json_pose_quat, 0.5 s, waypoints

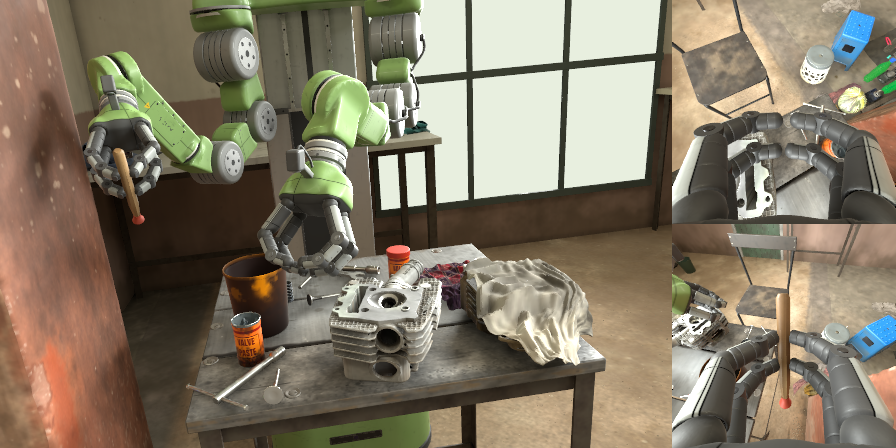R 572 -329 268, 80 17 -58, 21 -98 0, 7, tips 18 -11 146, 18 12 146, -18 12 145, -18 -11 145. L 735 -97 152, 54 -31 -79, -49 -87 0, 6, tips 19 13 129, 18 -9 128, -18 -9 128, -18 9 128. Base. Camera 1329 -104 398, -95 9 -29, 12 99 -9
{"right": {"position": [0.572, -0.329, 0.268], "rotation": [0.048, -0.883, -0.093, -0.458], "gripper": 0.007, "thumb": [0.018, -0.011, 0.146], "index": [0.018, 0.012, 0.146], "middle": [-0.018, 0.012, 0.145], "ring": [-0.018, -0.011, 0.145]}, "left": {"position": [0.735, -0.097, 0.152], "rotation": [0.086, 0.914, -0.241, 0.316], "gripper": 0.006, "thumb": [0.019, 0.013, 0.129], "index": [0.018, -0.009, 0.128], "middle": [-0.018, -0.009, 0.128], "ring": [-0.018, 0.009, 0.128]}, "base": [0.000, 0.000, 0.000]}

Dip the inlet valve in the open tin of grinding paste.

{"right": {"position": [0.572, -0.328, 0.268], "gripper": 0.000, "thumb": [0.018, 0.014, 0.132], "index": [0.018, -0.025, 0.122], "middle": [-0.018, -0.023, 0.123], "ring": [-0.018, 0.023, 0.125]}, "left": {"position": [0.763, -0.154, 0.119], "rotation": [0.109, 0.887, -0.271, 0.358], "gripper": 0.014, "thumb": [0.019, 0.015, 0.131], "index": [0.018, -0.015, 0.130], "middle": [-0.018, -0.015, 0.131], "ring": [-0.018, 0.015, 0.130]}}
